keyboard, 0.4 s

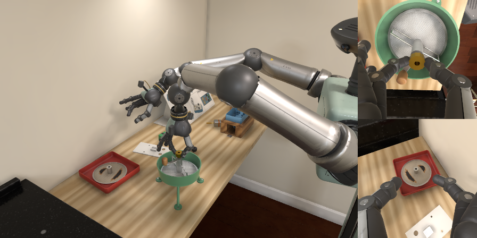R -195 533 1030, -67 58 -47, -59 -4 80, 50, tips 0 -35 145, 23 102 129, 0 33 146, -23 103 129. L -4 590 848, -1 100 -1, 82 0 -57, 20, tips 0 19 145, 23 -78 145, 0 -18 146, -23 -79 145. Camera 771, 0 47 88, 100 1 0

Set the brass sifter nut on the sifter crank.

L> f1 s1 e44 x15 thumb 0 -3 -2 middle 0 4 -3
